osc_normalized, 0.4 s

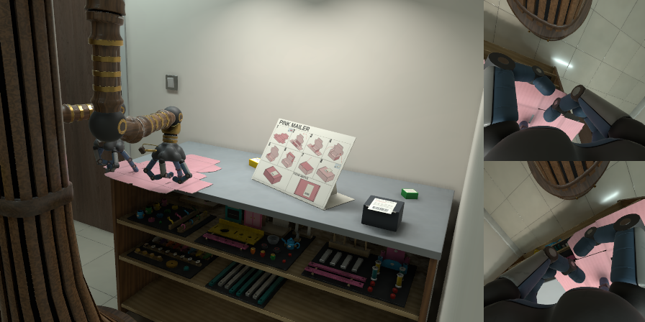R 408 -161 848, -21 -5 -98, 95 21 -22, 87, tips 0 35 122, 34 0 132, 1 141 160, -34 0 132. L 394 167 847, -22 8 -97, -91 33 24, 96, tips 0 -34 122, 34 0 132, -4 -150 153, -34 0 132. Base. Camera -820 -1173 1447, 84 46 -29, 49 -87 4

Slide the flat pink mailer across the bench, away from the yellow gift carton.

[-0.002, -0.015, 0.003, 0.000, 0.000, 0.020, 0.25, 0.000, 0.000, 0.000, 0.000, 0.000, 0.000, -0.017, 0.000, 0.000, 0.000, 0.000, 0.000, -0.036, -0.007, 0.001, 0.003, -0.008, 0.022, 0.14, 0.000, 0.000, 0.000, 0.000, 0.000, 0.000, 0.017, -0.019, -0.014, 0.000, 0.000, 0.000, 0.000, 0.000, 0.000]
